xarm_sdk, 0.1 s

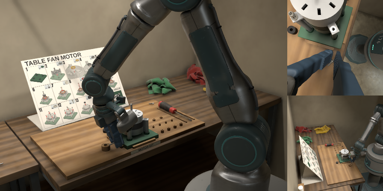R 420 153 50, 7 -28 -96, -100 -6 -5, 8. Base. Camera -441 611 579, 78 -51 -35, -56 -83 -2
arm.set_servo_cartesian([419.5, 152.8, 50.4, -176.9, -16.6, -87.7])
arm.set_gripper_position(80)
base.move(0.0, 0.0, 0.0)

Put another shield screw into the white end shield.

arm.set_servo_cartesian([445.4, 137.5, 53.6, -179.0, -31.8, -87.8])
arm.set_gripper_position(59)
base.move(-0.1, -0.1, 0.0)
